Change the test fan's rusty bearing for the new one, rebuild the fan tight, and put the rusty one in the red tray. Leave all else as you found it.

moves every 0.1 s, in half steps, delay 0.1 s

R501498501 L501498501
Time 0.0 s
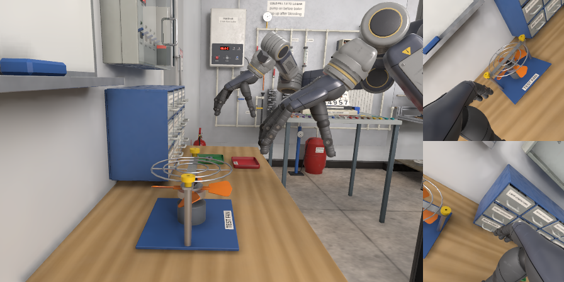C512 R519527484500600500403500524096t515488623i521606624m504606625r487607622l472604602e577501545 L540532384500600500597500476096t515512623i521394624m504394625r487393622l472396602e604538342

R501494501 L501494501
R504482501e500484500 L501480501e499482501
R504464501e501466501 L504464501e501466501
R503450503e500454500 L504452501e499454499
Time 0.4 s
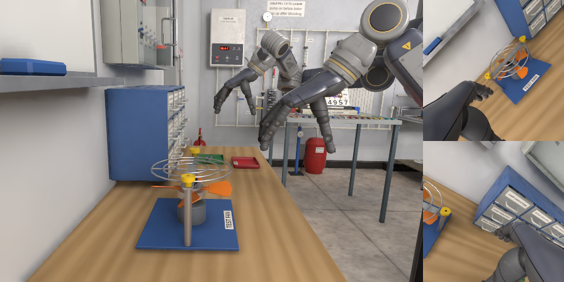C512 R519523484500600500403500524096t515488623i521606624m504606625r487607622l472604602e577497545 L540528384500600500597500476096t515512623i521394624m504394625r487393622l472396602e604534342

R503448503e499454499 L504448501e494450495
R501452501e499458499 L501450501e493452496
R501458501e499460499 L501458501e497458500
R501460501e500460500 L501460501e499460501
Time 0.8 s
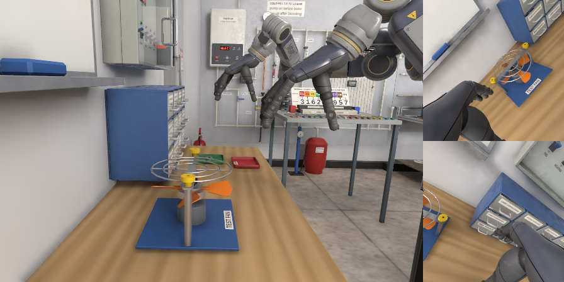C512 R519513484500600500403500524096t515488623i521606624m504606625r487607622l472604602e577487545 L540518384500600500597500476096t515512623i521394624m504394625r487393622l472396602e603524342

R503462500e500462500 L503460503e501462501
R503470500e501466501 L503468503e506470505
R504484501e501482501
R503496503e500494500
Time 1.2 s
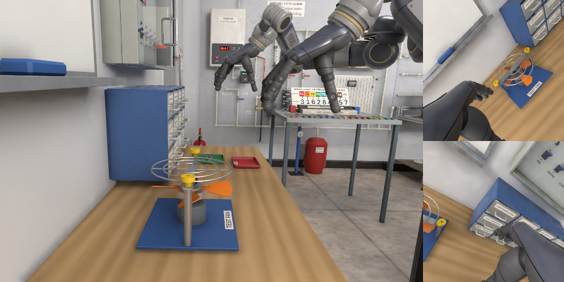C512 R519507484500600500403500524096t515488623i521606624m504606625r487607622l472604602e577480545 L540512384500600500597500476096t515512623i521394624m504394625r487393622l472396602e605517343

hold
hold
hold
hold
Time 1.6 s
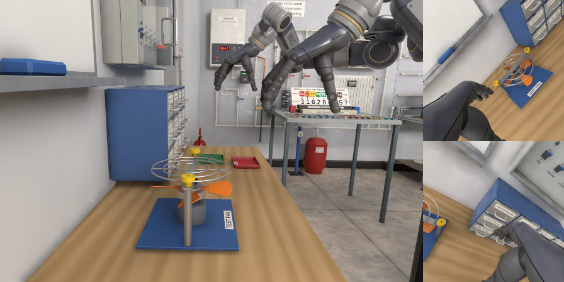C512 R518507484500600500403500524096t515488623i521606624m504606625r487607622l472604602e577480545 L540512384500600500597500476096t515512623i521394624m504394625r487393622l472396602e604518342

B503507508
B508520522
B513535538
B516546548
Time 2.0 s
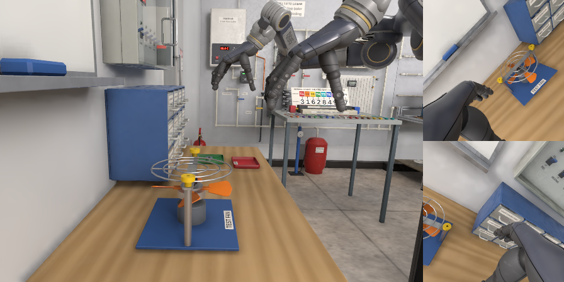C512 R513507472500600499402500519096t515488623i521606624m504606625r487607622l472604602e567480534 L540511372500600499598500481096t515512623i521394624m504394625r487393622l472396602e606517333

B518551553
B517548551
B514540543
L509492511 B509527529
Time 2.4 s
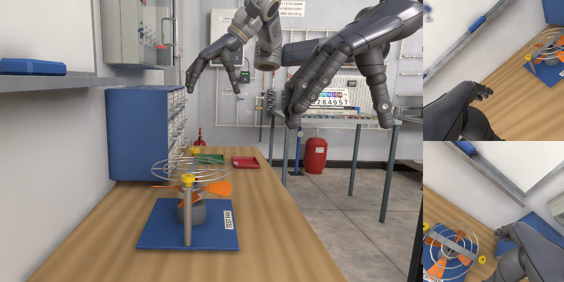C512 R499507429501600501400500503096t515488623i521606624m504606625r487607622l472604602e544480503 L541513335501600501600499496096t515512623i521394624m504394625r487393622l472396602e613518310

B504511513
hold
hold
hold
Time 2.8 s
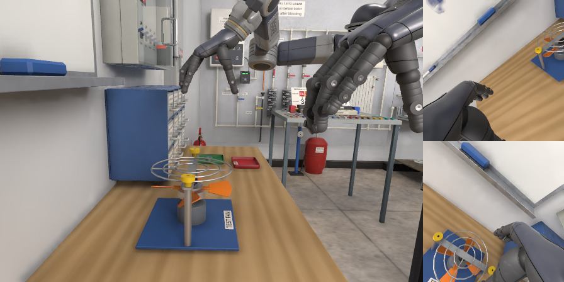C512 R498507426500600500400500501096t515488623i521606624m504606625r487607622l472604602e541480499 L543511333500600499600500498096t515512623i521394624m504394625r487393622l472396602e614517306

hold
hold
hold
hold
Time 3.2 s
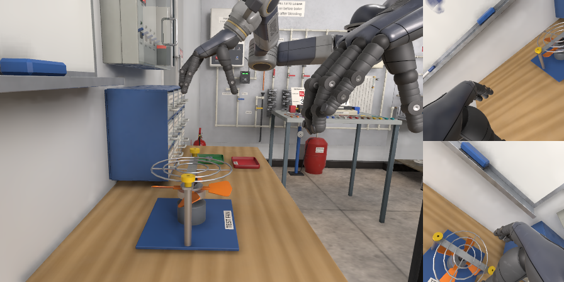C512 R498507424500600500400500501096t515488623i521606624m504606625r487607622l472604602e541480498 L542512331500600500600500499096t515512623i521394624m504394625r487393622l472396602e614518306

hold
hold
hold
Lr500501500
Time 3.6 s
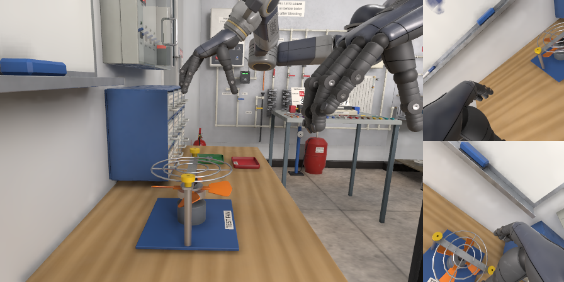C512 R498507425500600500400500501096t515488623i521606624m504606625r487607622l472604602e541480498 L542512332500600500600500499096t515512623i521394624m504394625r487393622l472396602e614517306

Li501500500m501500500r500518501l500505503
Li502500500r501548490l503533506
Li502500500m502500500r502562461l507560489
Lr502543450l507557460
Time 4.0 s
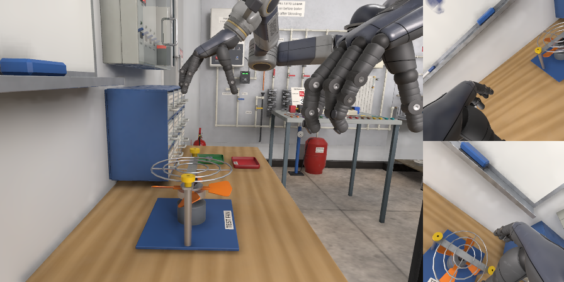C512 R498507425500600500400500501096t515488623i521606624m504606625r487607622l472604602e541480498 L542512332500600500600500499096t515512623i523395624m505394625r488443609l476432607e614517306

Lr501517458l502529455
Ll500505470
Lr500500494l500498489
Lr501500498
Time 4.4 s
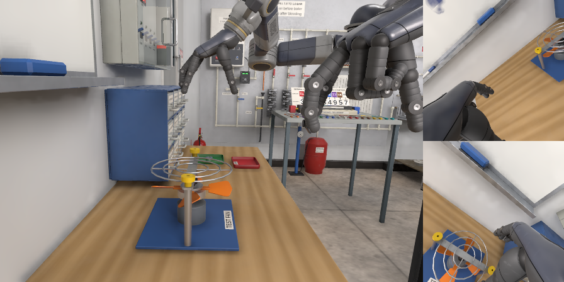C512 R498507425500600500400500501096t515488623i521606624m504606625r487607622l472604602e541480498 L542512332500600500600500499096t515512623i523394624m506394625r489460567l478461561e614517306

Rr500499500 Ll501500498
Ri501500500m501500500r500482501l500495503 Lr500500499l501500499
Ri502500500r501452490l503467506
Ri502500500m502500500r502438461l507440489
Rr502457449l507443460
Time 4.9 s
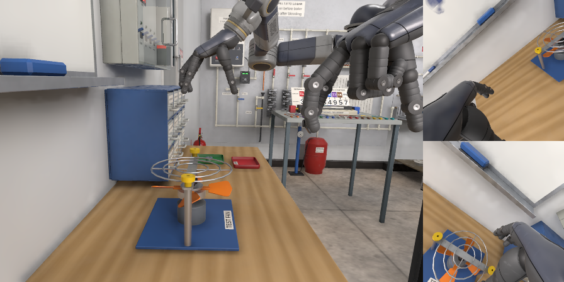C512 R498507425500600500400500501096t515488623i522605624m505606625r488570617l474582609e541480498 L542512332500600500600500499096t515512623i523394624m506394625r490460566l479461560e614517306

Rr501483462l502472455
Rr501498481
Rl500501489
Rr500500496l501500496
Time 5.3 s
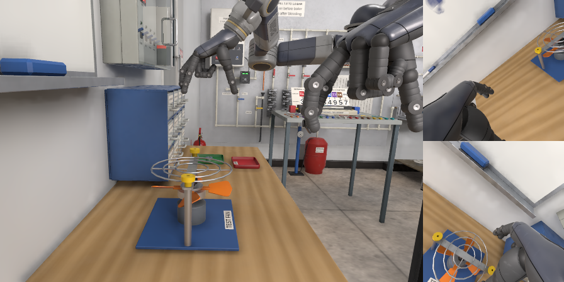C512 R498507425500600500400500501096t515488623i523606624m506606625r490540569l478539563e541480498 L542512332500600500600500499096t515512623i523394624m506394625r490460566l479461560e614517306

L503502500
L507508496500500497500
L513520493501498496500
L519532488500496494500
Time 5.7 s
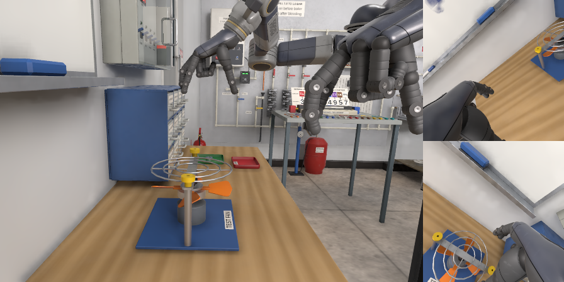C512 R498507425500600500400500501096t515488623i523606624m506606625r490540567l479539560e541480498 L543513331502600500600498499096t515512623i523394624m506394625r490460566l479461560e616519308

L525542485501498493500e526534528
L529552484503498491500e531542537
L534562485502498489500e534544546
L538566489502498489500e537546554
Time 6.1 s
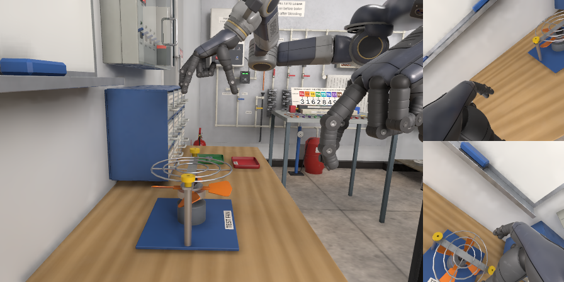C512 R498507425500600500400500501096t515488623i523606624m506606625r490540567l479539560e541480498 L549524327508600502600492501096t515512623i523394624m506394625r490460566l479461560e623528316

L539570496505500489500e536550564
L540572505507502490500e530552576
L539572514507504493500e525552584
L533568523507504496500e513548592
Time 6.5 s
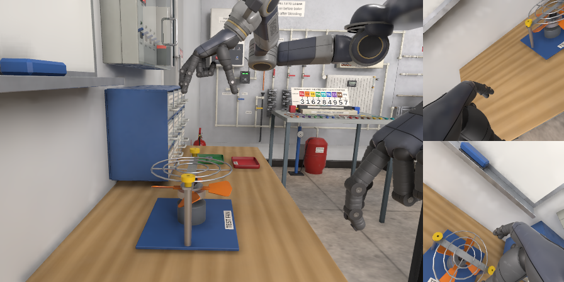C512 R498507425500600500400500501096t515488623i523606624m506606625r490540567l479539560e541480498 L557540327515599506599485500096t515512623i523394624m506394625r490460566l479461560e630539332

L524560530507506498500e501546595
L514552535507508501500e489540597
L503542538506510503500e477534594
L493530537504512507500e464526590
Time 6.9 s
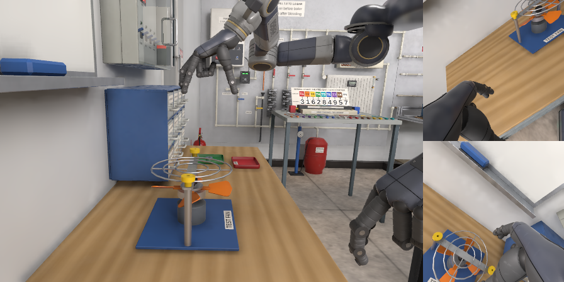C512 R498507425500600500400500501096t515488623i523606624m506606625r490540567l479539560e541480498 L561553334516598511599484494096t515512623i523394624m506394625r490460566l479461560e628548354

L483520536503512511500e454520586
L474510530500510514500e446516578
L468498522496510516500e441510568
L465490517495508517500e438504557
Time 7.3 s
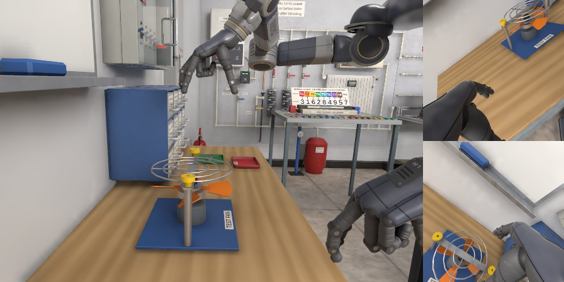C512 R498507425500600500400500501096t515488623i523606624m506606625r490540567l479539560e541480498 L556556341509599512599493485096t515512623i523394624m506394625r490460566l479461560e617552371

L463484510493508516500e436498547
L465480502492506517500e437496537
L467476497491506516500e443494529
L473476497490504513500e450492521
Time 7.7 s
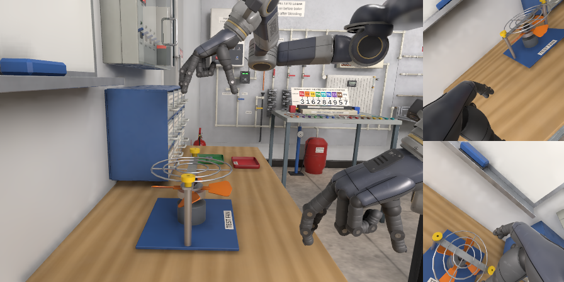C512 R498507425500600500400500501096t515488623i523606624m506606625r490540567l479539560e541480498 L547553342497600506598505480096t515512623i523394624m506394625r490460566l479461560e604551380

L479478494493502510500
L484484493495502509500
L490488496
L496492499497502503500
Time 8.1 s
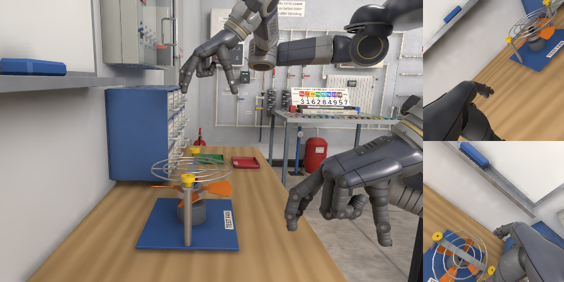C512 R498507425500600500400500501096t515488623i523606624m506606625r490540567l479539560e541480498 L542549340490599501597510477096t515512623i523394624m506394625r490460566l479461560e596550382

L500498500499500501500
hold
hold
L503498500
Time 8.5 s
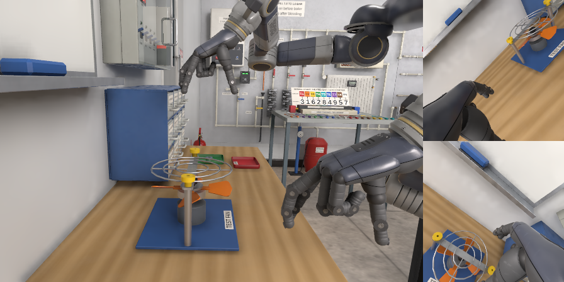C512 R498507425500600500400500501096t515488623i523606624m506606625r490540567l479539560e541480498 L542548340489599500597511477096t515512623i523394624m506394625r490460566l479461560e597550381

R500502503500504500500t500507501i500489501m500492500 L503492500
R499506507500514500500t500512501i500485501m500488500 L501476501
R499512510500520500500t500512501i501487500m500488500 L500462500e456490489
R499514513500522500500t500512500i501489500m500488500 L497460500499502501500e486502457
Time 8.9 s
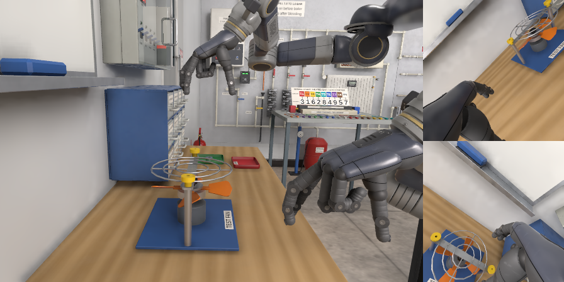C512 R498508426500600500400500508083t515497624i523593625m506597625r490540567l479539560e541481497 L541545340489599500597511477096t515512623i523394624m506394625r490460566l479461560e591548381

R499512513500522500500t500512500i500488500m500488500 L496470504499508501500e517510439
R500512511500522500500t500513500i500488500m500488500 L496482510500514500500e527510440
R499512510500522503500t500512500i500495500m500488500 L492484512501514499500e524504443
R498512511501522501500t500504500i500495500m500495500 L490486513501514499500e518502446
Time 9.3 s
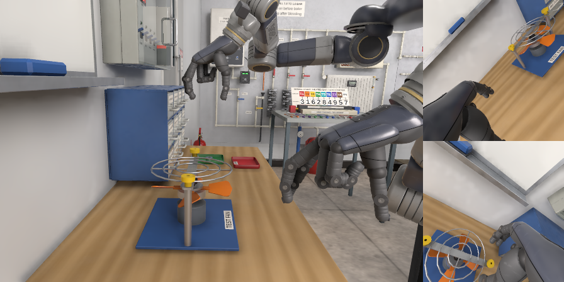C512 R497511428500600500403500524054t515512624i524579625m506582625r490540567l479539560e540482495 L540539341489599501595511471096t515512623i523394624m506394625r490460566l479461560e595550368

R498512511500522500500t500503500i500497500m500495500 L490484513500516500500e514500447
R496516516500528500500t500503500e497496492 L484486520500524500500t500495501i500509501m500506500e505496445
R494530527500550500500t500506499i500497499m500496499r500501499l500500499e495472487 L457494545500552497500t500488501i500515501m500512500e483486437
R490542537500570500500t499500500i500499500m500499500e494454480 L430498571498580496500t500488501i501514500m500512500e455474428
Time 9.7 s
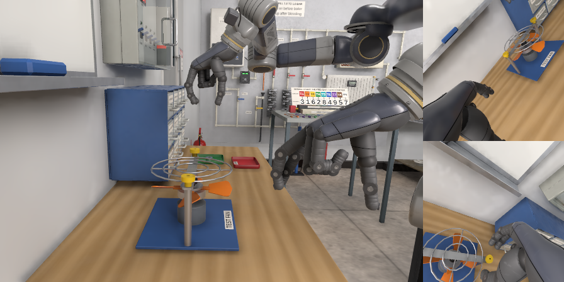C512 R496515431500600500410500544044t515517624i524575625m506576625r490540567l479539560e540480493 L536537345491600503589510455095t515509624i523401625m506397625r490460566l479461560e595549355

R487546540500576500500t500501500e494450472 L415502585497590497500t500487500i501511500m500512500e440460421
R487546540500578500500t500499500i500501500e495454465 L412504590497590497500t500488500i500512500m500512500e431446419
R488544541500580500500i500501500e496460461 L412504593496590499500t500487500i500513500m500512500e416428420
R488542541500578500500e497468456 L415504593497588500500t500488500i500506500m500512500e400408431
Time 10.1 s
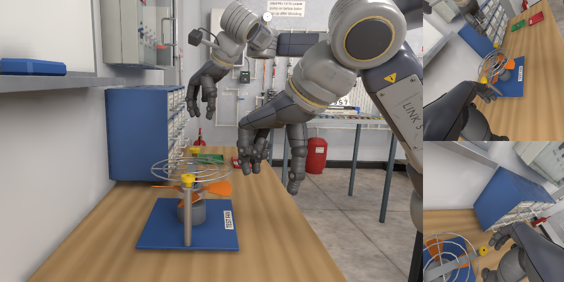C512 R493525440500600500449500586042t515518624i524575625m506575625r490541566l478539559e538470486 L518537363497600504543505410062t515493624i524418625m506414625r490460566l479461560e580537338

R490540537500574500500e496480455 L416504589497584500500t500496500i500505500m500505500e387396462
R490538534499570501500e496506458 L420502584496580502500t500497500m500505500e380398511
R492532529499562501500e495526468 L429502578497574503500t500497500e388408549
R496528524500554500500e496534472 L438502571497570503500t500497500i500502500
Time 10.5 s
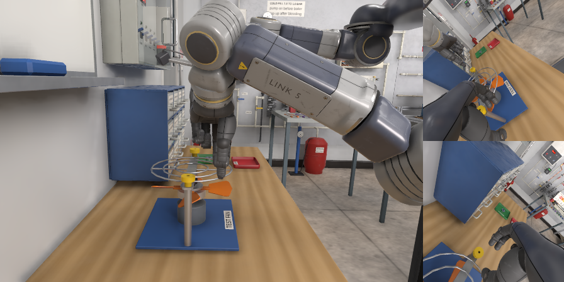C512 R490534447500600500502500600042t515518624i524575625m506575625r490541566l478539559e538470478 L500539380501600501483502402046t515485624i524424625m506423625r490460566l479461560e556516337

R498526520500544500500e498534476 L448504561499560504500t499500500i500501500
R498530520500528500500e497532483 L460510548500542503500t500499500i500499500
R498528517500514500500e498522490 L471514533499524501500i500499500
R500516508 L488508516499510501500
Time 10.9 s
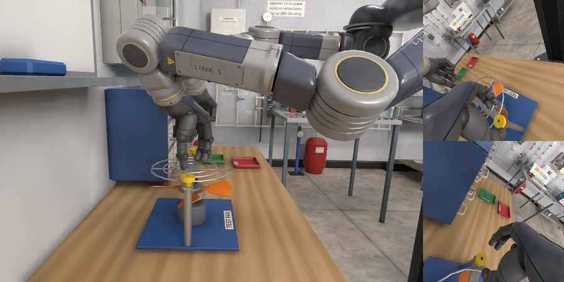C512 R488541452500600500529500596042t515518624i524575625m506575625r490541566l478539559e537475475 L489541392501600500447501415043t515483624i524425625m506424625r490460566l479461560e542502352

R503504503
hold
L503500500
hold
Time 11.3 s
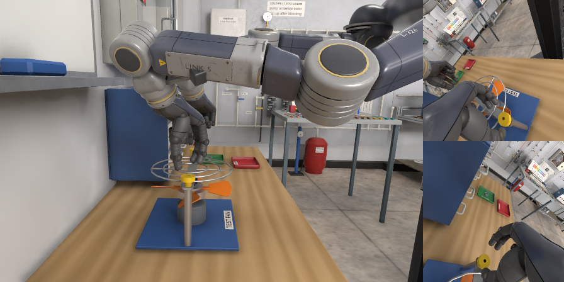C512 R488542452500600500530500595042t515518624i524575625m506575625r490541566l478539559e537476476 L488542393500600500445500417043t515482624i524425625m506424625r490460566l479461560e542502353

hold
hold
hold
R506498500 L506496500
L507496501
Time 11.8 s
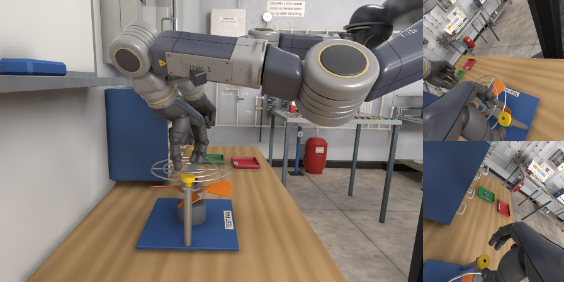C512 R488542452500600500530500595042t515518624i524575625m506575625r490541566l478539559e537476476 L488542393500600500445500417043t515482624i524425625m506424625r490460566l479461560e542502353

hold
hold
R501514501 L503514497
R501528499 L504530496
